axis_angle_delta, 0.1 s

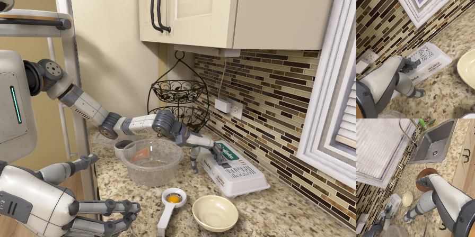R 512 -96 260, 26 92 -28, 88 -35 -34, 96, tips 15 -12 123, 21 106 124, 4 106 125, -13 107 122, -28 104 102. L 580 316 73, 22 13 -97, -76 -60 -25, 72, tips 15 -4 125, 21 -90 126, 3 -92 124, -13 -90 122, -27 -91 109. Camera 710 -327 477, -33 88 -34, 93 36 3

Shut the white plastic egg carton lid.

right position: 0.1 0.1 0.0; rotation: -0.51 0.86 0.02 0.1
left position: 0.0 0.0 -0.7; rotation: -0.61 0.79 -0.10 1.3; gripper: 7.0; thumb: 0.0 0.0 0.0; index: 0.0 0.0 0.0; middle: 0.1 0.5 0.2; ring: 0.0 0.0 0.0; little: 0.0 -0.1 0.0
